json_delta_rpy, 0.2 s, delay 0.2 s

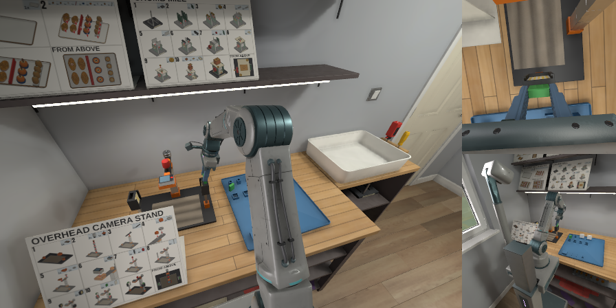R 605 62 225, 1 25 -97, 100 -4 0, 32. Base. Camera 7 124 775, 77 -24 -59, -30 -96 0

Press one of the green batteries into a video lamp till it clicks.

{"arm": {"position": {"x": -0.1, "y": -0.1, "z": -5.3}, "grip": 0.00}}
